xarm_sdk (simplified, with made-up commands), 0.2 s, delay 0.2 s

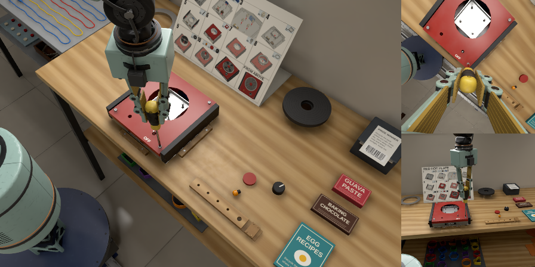R 8 -529 226, 0 0 -100, -24 -97 0, 30. Base. Camera -534 -585 947, 54 -6 -84, -12 -99 0
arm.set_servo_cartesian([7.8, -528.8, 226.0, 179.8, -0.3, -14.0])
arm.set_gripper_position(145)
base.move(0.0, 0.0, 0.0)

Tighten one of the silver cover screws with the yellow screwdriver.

arm.set_servo_cartesian([8.2, -527.5, 224.0, 180.1, 0.0, -51.8])
arm.set_gripper_position(97)
base.move(-0.1, 0.0, 0.0)
